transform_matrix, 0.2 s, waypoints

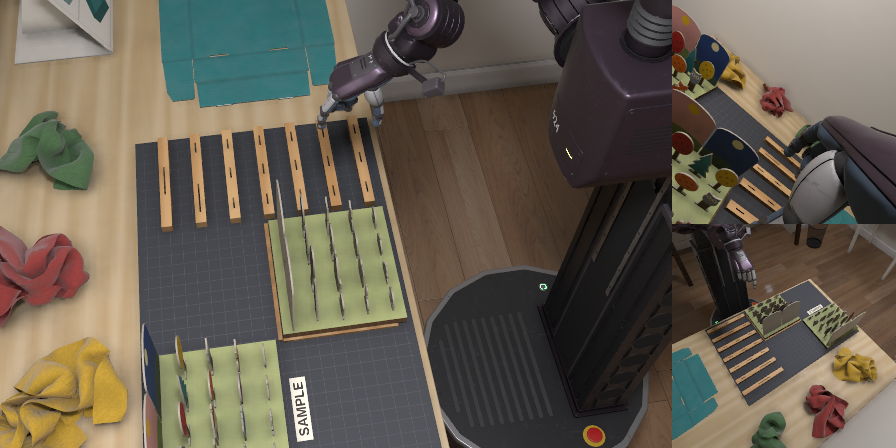R 425 -68 277, 8 1 -100, 100 -2 8, 46, tips 13 -1 105, 13 79 105, 5 37 62, -9 34 55, -18 33 49. Base. Camera 571 720 1206, -9 -55 -83, -99 16 0
matrix: 0.023 0.997 0.080 0.425 1.000 -0.023 0.006 -0.068 0.008 0.080 -0.997 0.277; gripper: 0.046; thumb: 0.013 -0.001 0.105; index: 0.013 0.079 0.105; middle: 0.005 0.037 0.062; ring: -0.009 0.034 0.055; little: -0.018 0.033 0.049
base: 0.000 0.000 0.000

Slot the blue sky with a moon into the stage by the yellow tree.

matrix: 0.018 0.997 0.075 0.419 1.000 -0.019 0.004 -0.069 0.006 0.075 -0.997 0.278; index: 0.013 0.080 0.105
